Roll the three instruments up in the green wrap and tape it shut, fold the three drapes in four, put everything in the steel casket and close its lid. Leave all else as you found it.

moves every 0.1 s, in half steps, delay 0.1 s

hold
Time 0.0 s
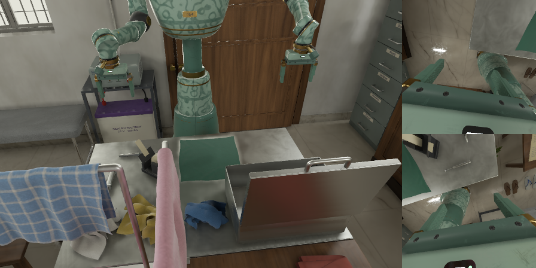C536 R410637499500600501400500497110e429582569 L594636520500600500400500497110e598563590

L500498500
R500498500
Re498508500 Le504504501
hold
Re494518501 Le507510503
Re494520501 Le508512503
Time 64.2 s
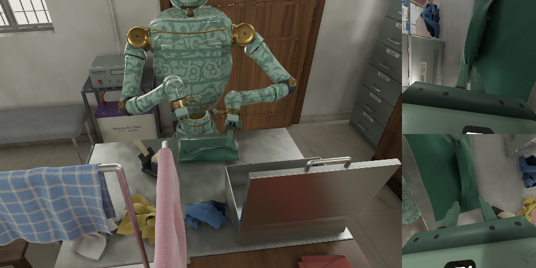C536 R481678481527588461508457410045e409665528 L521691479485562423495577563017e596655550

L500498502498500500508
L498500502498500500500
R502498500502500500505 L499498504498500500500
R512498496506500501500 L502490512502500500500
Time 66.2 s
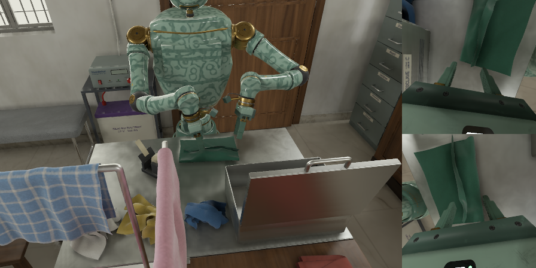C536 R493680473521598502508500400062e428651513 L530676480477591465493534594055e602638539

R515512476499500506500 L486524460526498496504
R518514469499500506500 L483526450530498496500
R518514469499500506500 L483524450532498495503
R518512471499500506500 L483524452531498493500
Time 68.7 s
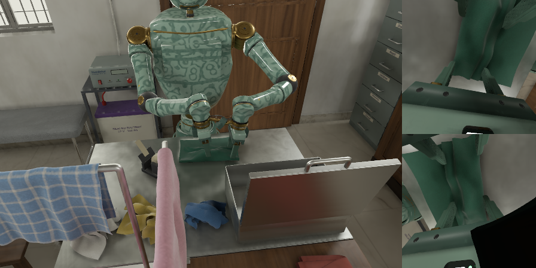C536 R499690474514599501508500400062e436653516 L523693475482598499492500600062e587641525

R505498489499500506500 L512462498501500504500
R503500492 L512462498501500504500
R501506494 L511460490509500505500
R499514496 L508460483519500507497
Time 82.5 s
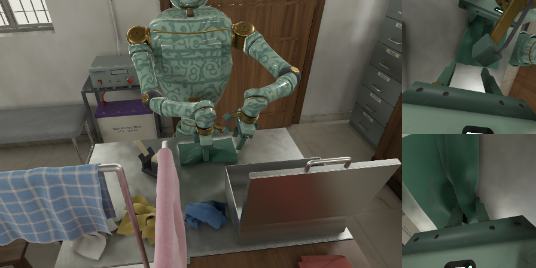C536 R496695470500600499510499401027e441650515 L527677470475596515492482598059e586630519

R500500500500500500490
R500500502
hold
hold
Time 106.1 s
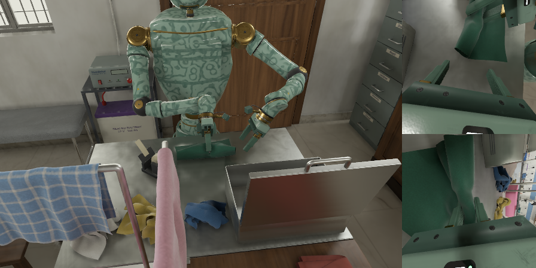C536 R500689470504558418503418442025e426663524 L536686478444581485496515599087e604643548

R499490510472500500500 L499512508495502511500
R499490510474500500500 L497510508495502511500
hold
R500496502496500499500 L498502502
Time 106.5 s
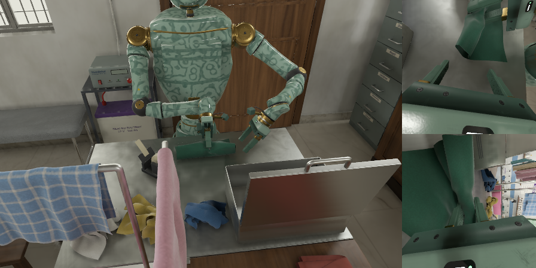C536 R500687473504539408502408461025e426664526 L535688479437576484496517598090e605645552

R500498500498500500500
hold
L500498500
hold
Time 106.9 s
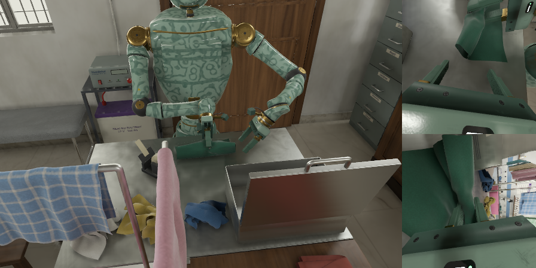C536 R500687473504537407502407463025e426664526 L535689479437576484496518598090e605645552

hold
hold
hold
hold
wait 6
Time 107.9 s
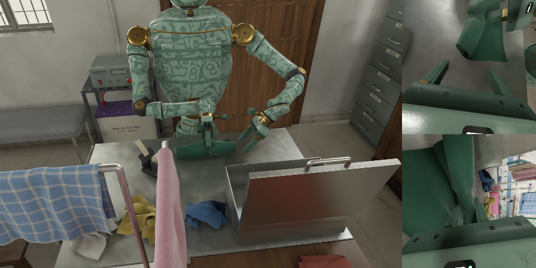C536 R500687473504538407502407462025e426664526 L535689479437576484496518598090e605645552

hold
hold
hold
hold
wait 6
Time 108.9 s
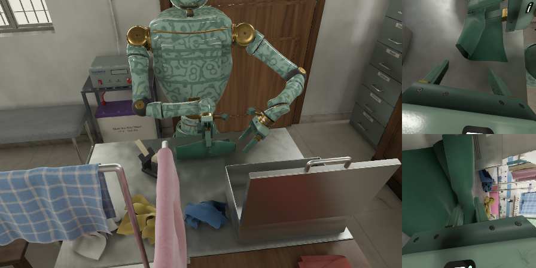C536 R500687473504538407502407462025e426664526 L535689479437576484496518598090e605645552

hold
hold
hold
hold
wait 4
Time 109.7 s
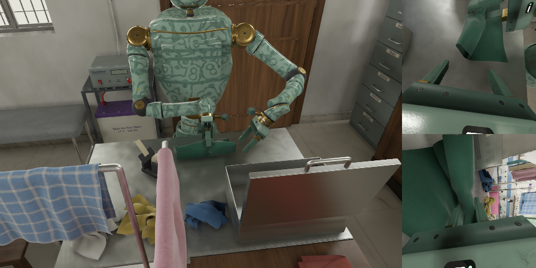C536 R500687473504538407502407462025e426664526 L535689479437576484496518598090e605645552

hold
hold
hold
hold
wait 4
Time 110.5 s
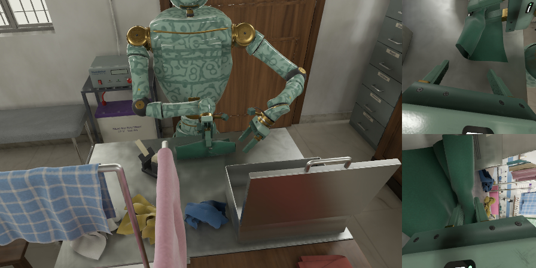C536 R500687473504538407502407462025e426664526 L535689479437576484496518598090e605645552

hold
hold
hold
hold
hold
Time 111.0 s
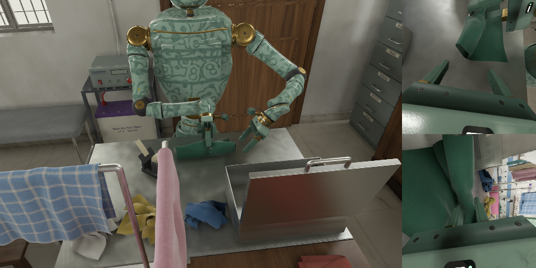C536 R500687473504538407502407462025e426664526 L535689479437576484496518598090e605645552

hold
hold
hold
hold
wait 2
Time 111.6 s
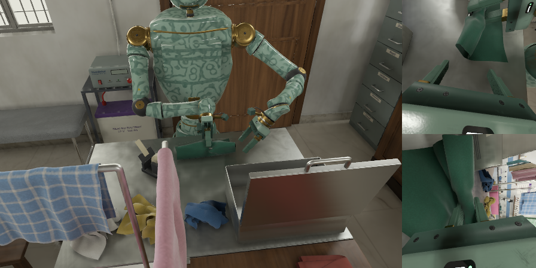C536 R500687473504538407502407462025e426664526 L535689479437576484496518598090e605645552

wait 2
L495486497511500492494
L493470493522498483487
L493464491523498478500
L495464491523500478493
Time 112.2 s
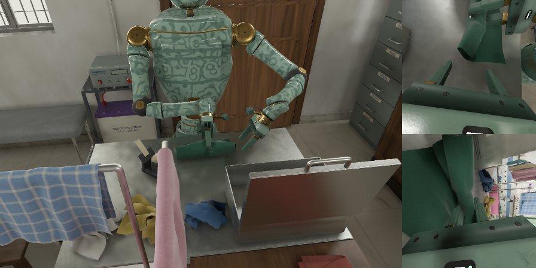C536 R500687473504538407502407462025e426664526 L534686478441580490496510599077e604643546

L495464491525500476500
L492466489525500476500
L480476487523502480500
L466486487524504482496
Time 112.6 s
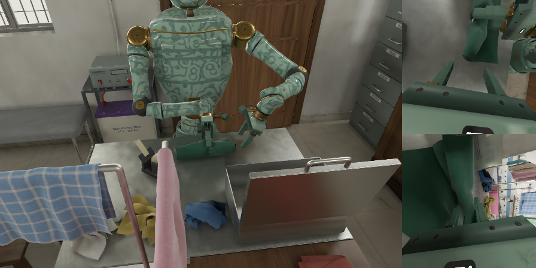C536 R500687473504538407502407463025e426664526 L533678476456590505496492600070e598636533

L460490486523504480500
L459490484523506480500
L459490484522506483500
L459490484522504483496
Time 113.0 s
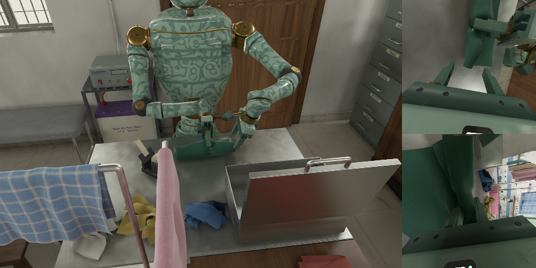C536 R500687473504538407502407462025e426664526 L525676473469592523497475597066e585630518

L459488484523504480500
L458488486521506481500
L453496495518506485500
L450504505515506490500
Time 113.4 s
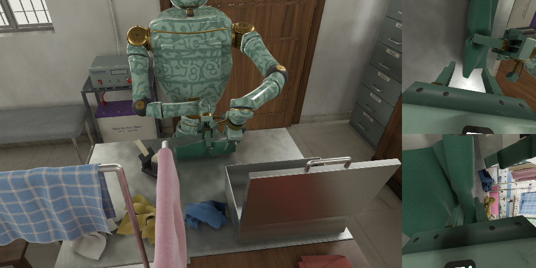C536 R500687473504538407502407462025e426664526 L516674469483590540497458591062e567623507

L449508509515506490500
L447510510515506490500
L445510508515506490500
L447508510513506490500
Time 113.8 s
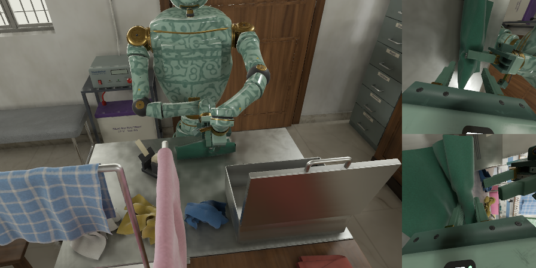C536 R500687473504538407502407462025e426664526 L505676470492585552497448585062e548621503

L461510512
L475514512502500498500
L481518511
L483516511
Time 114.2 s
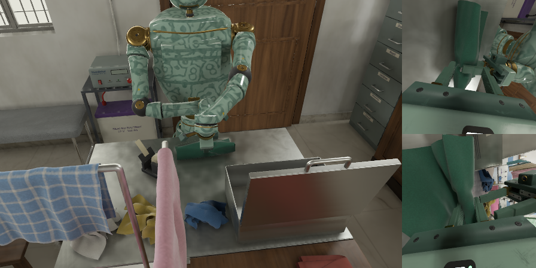C536 R500687473504538407502407462025e426664526 L496678473497582558497442582062e532621504

R498498502 L489508508
L496502503
hold
hold
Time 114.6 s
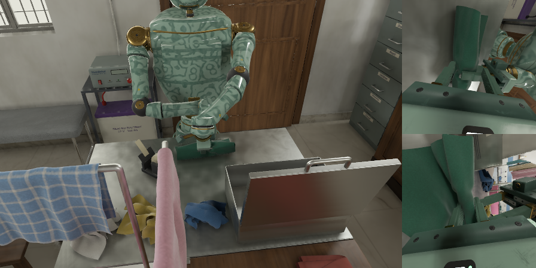C536 R500687473504538407502407463025e425664526 L493681474497582558496442582062e531622504

hold
hold
L501500504
L501504506
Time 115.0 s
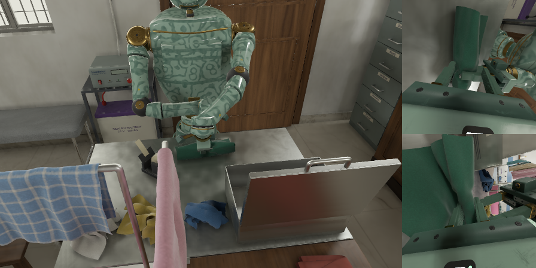C536 R500687473504538407502407462025e425664526 L493681474497582558496442582062e531622504

L499508508
L499510508
L499508508
L501508506
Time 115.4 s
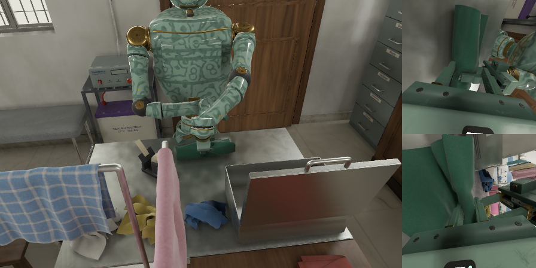C536 R500687473504538407502407462025e425664526 L493682475497582558496442582062e533624504

L501508506
L499508508
L499508508
L499508508
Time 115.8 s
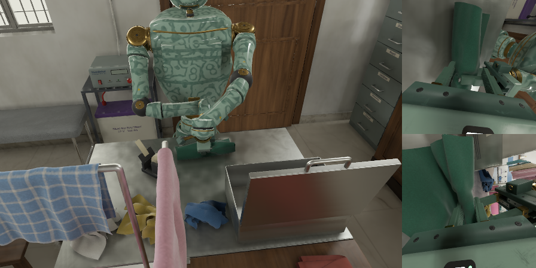C536 R500687473504538407502407462025e425664526 L494684476497582557496442582062e534625504

L499508508
L499508508
L501508508
L501508508
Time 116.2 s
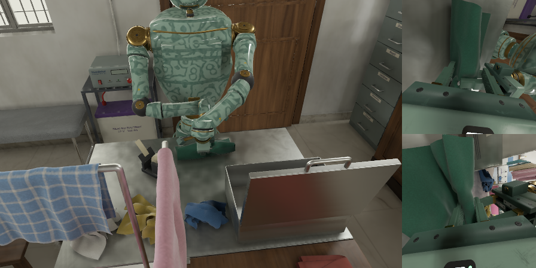C536 R500687473504538407502407462025e425664526 L493686478497582557496442582062e536627505

L499508506
L499508506
L499506506
L501504504
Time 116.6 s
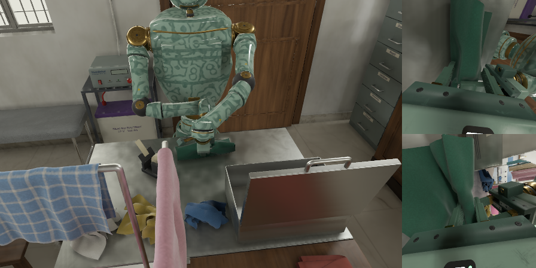C536 R500687473504538407502407462025e425664526 L493688479497582558496442582062e537628505

hold
hold
hold
hold
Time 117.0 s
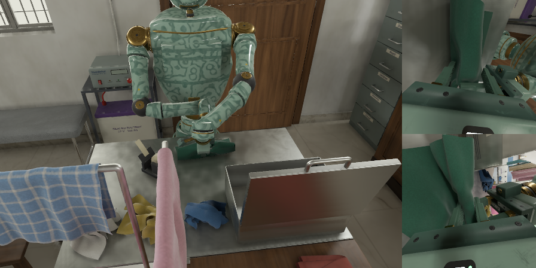C536 R500687473504538407502407462025e425664526 L493689480497582557496442582062e537629505

hold
hold
hold
hold
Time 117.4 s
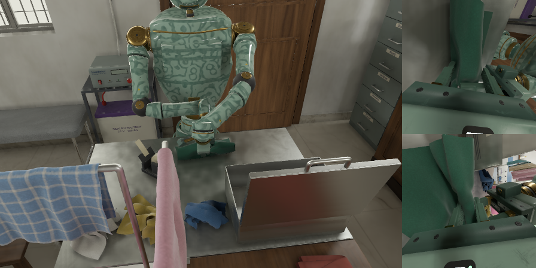C536 R500687473504538407502407462025e425664526 L493689480497582557496442582062e537629505

L500498502500500500492
hold
hold
L500498500500500500494
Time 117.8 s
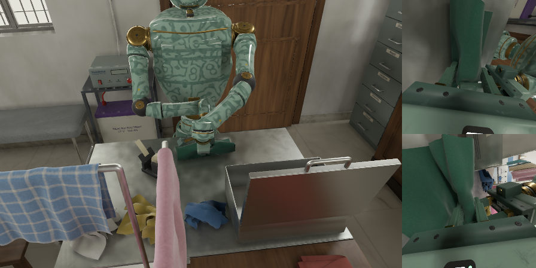C536 R500687473504538407502407462025e425664526 L493689480497582558496442582054e538629505

hold
hold
L498500502498500500493
hold
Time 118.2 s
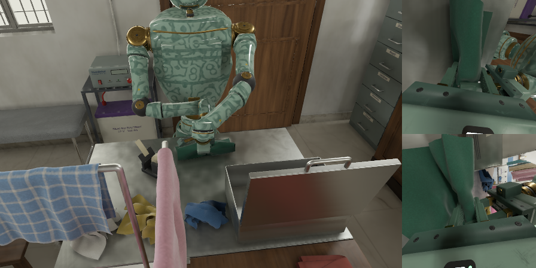C536 R500687473504538407502407462025e425664526 L493689480497582558496442582049e537629505

L500498502
L500498500500500500490
L500500500500500500490
L498498502502500500490
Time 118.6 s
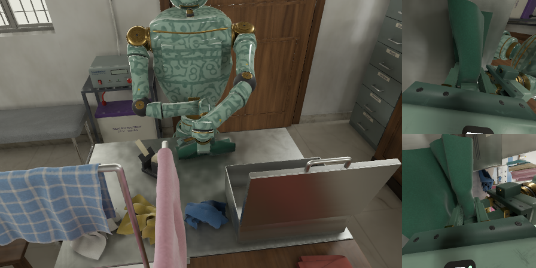C536 R500687473504537407502407463025e426664526 L493689480497582557497443582039e538629505

L500496502502500500490
L501496504500500500490
L501498504500500500490
L498498502502498500490
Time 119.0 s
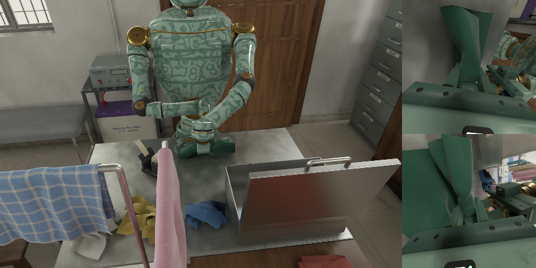C536 R500687473505538408502407462025e425664526 L493689480497582557497443582036e538629505

L498498502
hold
hold
hold
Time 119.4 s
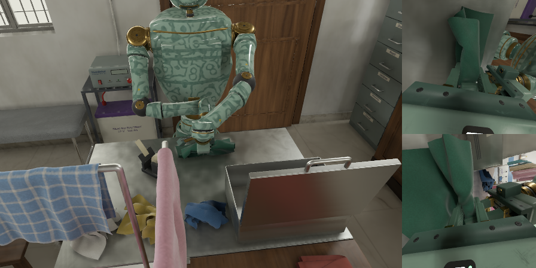C536 R500687473504538408502408462025e425664526 L493689479497582557497443582036e537629505

hold
hold
hold
hold
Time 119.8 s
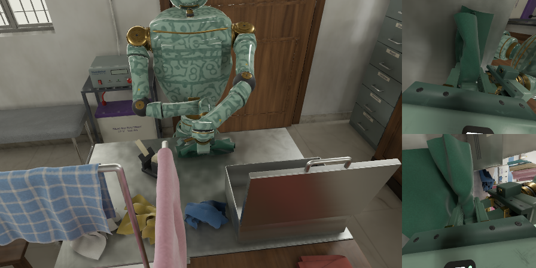C536 R500687473504538408502408462025e426664526 L493689479497582557497443582036e538629505

hold
hold
hold
hold
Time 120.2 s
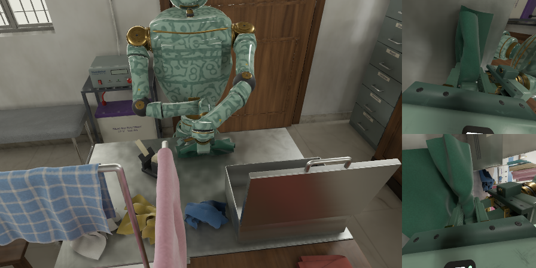C536 R500687473504538408502407462025e425664526 L493689480497582557497443582036e538628505

hold
hold
hold
hold
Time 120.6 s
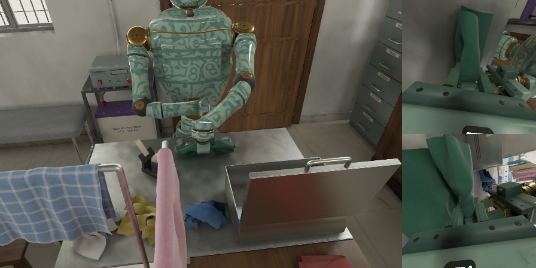C536 R500687473504538408502408462025e425664526 L493689479497582557497443582035e537628505

hold
hold
hold
hold
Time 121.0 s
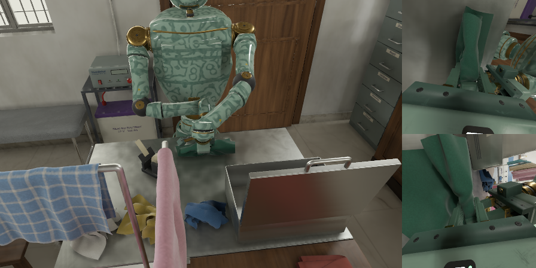C536 R500687473504538408502408462025e425664526 L493689479497582557497443582036e537628505

hold
hold
hold
hold
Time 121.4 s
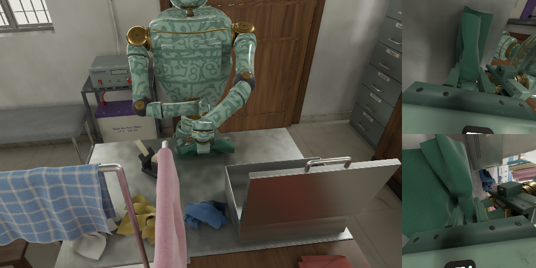C536 R500687473504538408502407462025e425664526 L493689480497582557497442582036e537628505

hold
hold
hold
hold
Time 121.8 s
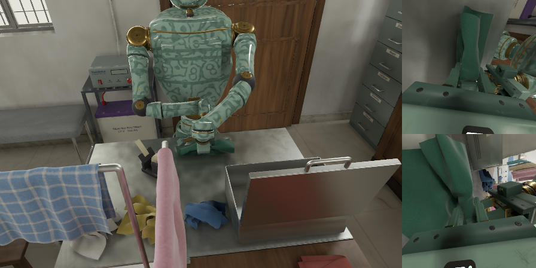C536 R500687473504538408502407462024e425664526 L493689479497582557497443582036e537628505

hold
hold
hold
hold
